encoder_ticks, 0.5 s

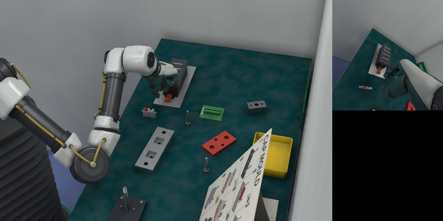R joints 21 49 127 51 -90 14, 480 -334 101, 1 -2 -100, 97 25 0, 17, tips 15 31 124, 23 63 125, 6 63 125, -10 40 67, -22 39 60. Torso joints 243. Base. Camera -381 -1310 1200, 50 55 -67, 71 -70 -4
2292,2601,3491,2625,1020,2211,17,15,31,124,23,63,125,6,63,125,-10,40,67,-22,39,60,243,0,0,2048

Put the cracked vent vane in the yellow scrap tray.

2162,2742,3527,2771,1210,2138,18,15,30,124,23,64,126,6,64,125,-10,40,67,-21,39,60,243,0,0,2048
